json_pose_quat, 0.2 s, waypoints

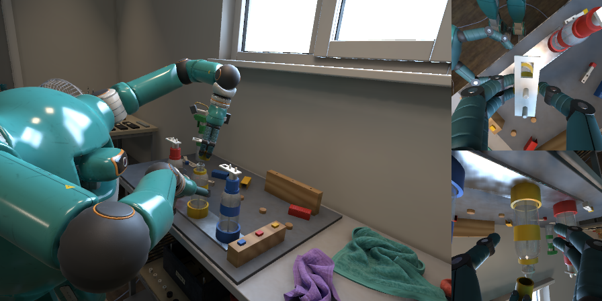R 344 129 134, 16 83 -53, -98 19 0, 79, tips 0 -49 146, 12 48 146, -12 48 146. L 371 200 245, -21 -2 -98, -8 100 0, 29, tips 0 24 145, 12 -22 147, -12 -23 147. Base. Camera 469 -603 510, -4 95 -31, 99 7 8
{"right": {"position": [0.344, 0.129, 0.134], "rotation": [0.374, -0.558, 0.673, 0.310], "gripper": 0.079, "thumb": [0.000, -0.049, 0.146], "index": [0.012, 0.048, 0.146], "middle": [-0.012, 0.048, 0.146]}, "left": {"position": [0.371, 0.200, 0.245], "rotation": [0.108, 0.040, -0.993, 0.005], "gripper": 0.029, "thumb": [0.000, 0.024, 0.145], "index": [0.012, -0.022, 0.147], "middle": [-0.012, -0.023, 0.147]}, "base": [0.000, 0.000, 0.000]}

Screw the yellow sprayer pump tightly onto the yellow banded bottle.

{"right": {"rotation": [0.375, -0.552, 0.678, 0.309], "gripper": 0.080}, "left": {"position": [0.367, 0.197, 0.241], "rotation": [0.111, 0.052, -0.992, 0.008], "gripper": 0.013, "thumb": [0.000, 0.016, 0.143], "index": [0.012, -0.017, 0.146], "middle": [-0.012, -0.016, 0.145]}, "base": [0.000, 0.000, -0.001]}
